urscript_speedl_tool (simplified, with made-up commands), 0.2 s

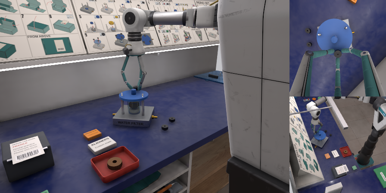R -42 267 854, 0 100 0, -59 0 81, 30, tips 0 -21 199, 19 11 199, -19 11 200. Base. Camera 408, -1 35 94, 100 2 0

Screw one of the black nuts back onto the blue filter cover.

speedl(in_tool([0.000, 0.000, 0.000, 0.00, 0.00, 0.16]), a=5)
rq_move(223)
set_thumb([0.000, 0.014, 0.000])
set_index([-0.009, -0.005, 0.000])
set_middle([0.007, -0.009, 0.000])
set_base([0.000, 0.000, 0.00])
